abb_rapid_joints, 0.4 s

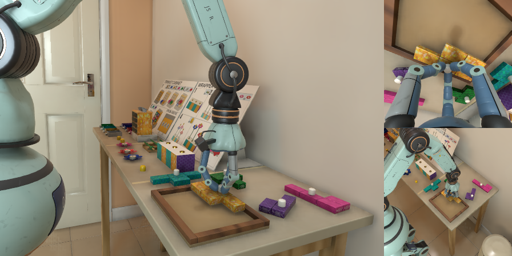R joints 13 31 117 5 24 -106, 404 -96 41, 0 0 -100, 2 100 0, 9, tips 0 -13 145, 11 6 144, -11 6 144. Torso joints 280. Base. Camera 82 -620 285, 41 89 -18, 91 -41 4
MoveAbsJ [12.8,31.5,117.5,4.6,23.5,-106.0], vmax, fine, tool0;
g_MoveTo 9.2;
Set_thumb [0.0,-13.3,144.6];
Set_index [10.6,6.4,144.2];
Set_middle [-10.5,6.1,144.2];
Set_torso [280.4];
Set_base [0.0,0.0,0.0];

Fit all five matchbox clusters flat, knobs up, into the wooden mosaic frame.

MoveAbsJ [11.2,32.4,115.6,-0.3,25.7,-97.0], vmax, fine, tool0;
g_MoveTo 9.9;
Set_thumb [0.0,7.1,133.0];
Set_index [-14.9,-8.8,125.1];
Set_middle [14.4,-8.0,125.7];
